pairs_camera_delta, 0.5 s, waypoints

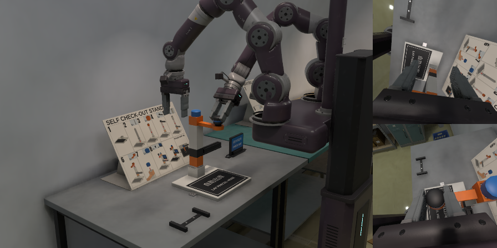R 120 -26 1525, -44 84 -33, -76 -15 63, 36. L -40 -43 1445, 1 96 27, -84 -14 53, 67. Base. Camera 676, -1 -96 -27

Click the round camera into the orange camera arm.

R: position x=+1 y=+14 z=+4 grip=-36 | L: position x=+1 y=+0 z=-1 | base forward=+0 left=+0 turn_left=+0.0
